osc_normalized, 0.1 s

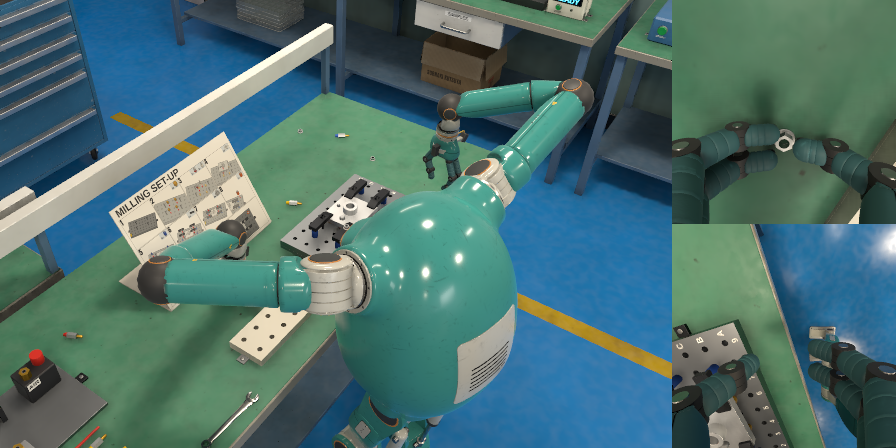R 281 -399 159, 1 1 -100, -100 0 -1, 42, tips 0 -30 146, 12 28 146, -12 29 147. L 386 225 5, 0 0 -100, -84 -54 0, 10, tips 0 16 130, 12 -11 130, -12 -12 130. Base. Camera -661 811 1311, 56 -49 -66, -65 -76 1

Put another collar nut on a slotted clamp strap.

[0.000, 0.000, 0.000, 0.000, 0.000, 0.000, 0.34, 0.000, 0.000, 0.000, 0.000, 0.000, 0.000, 0.000, 0.000, 0.000, 0.000, 0.000, 0.000, 0.000, 0.000, 0.000, 0.96, 0.000, -0.007, 0.000, 0.000, 0.009, 0.000, 0.000, 0.011, 0.000, 0.000, 0.000, 0.000]
